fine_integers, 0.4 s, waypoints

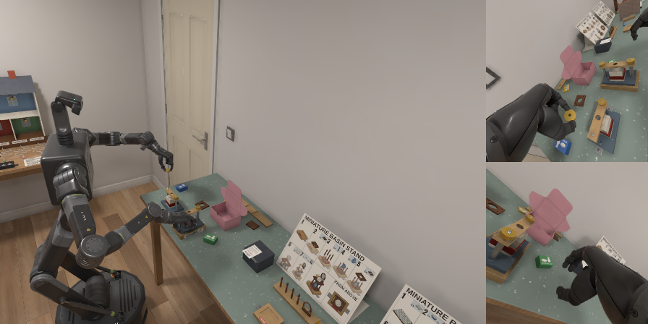R 476 -303 151, 35 -6 -94, 93 16 33, 40, tips 15 20 124, 24 74 125, 6 74 125, -10 40 66, -21 39 60. L 467 159 236, 10 -20 -97, -87 46 -18, 11, tips 15 -28 124, 15 -63 125, 6 -45 62, -10 -42 56, -22 -42 51. Base. Camera 227 -1448 1167, 37 80 -47, 92 -37 8
47624,-30260,15145,18420,21389,2618,3956,1484,1962,12396,2378,7405,12540,581,7432,12482,-978,4013,6591,-2106,3868,5994,46719,15878,23598,15901,-26651,3553,1145,1496,-2782,12386,1527,-6349,12500,606,-4504,6244,-989,-4197,5620,-2174,-4175,5086,0,0,0

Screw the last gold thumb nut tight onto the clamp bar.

47606,-30253,15144,18421,21393,2615,3934,1492,1944,12397,2375,7410,12537,577,7457,12476,-989,3994,6612,-2079,3860,6001,46271,15690,16503,14212,-24401,3334,0,1617,-3589,12205,1634,-5594,12305,597,-4509,6241,-1038,-4148,5684,-2139,-4177,5073,16,-14,1
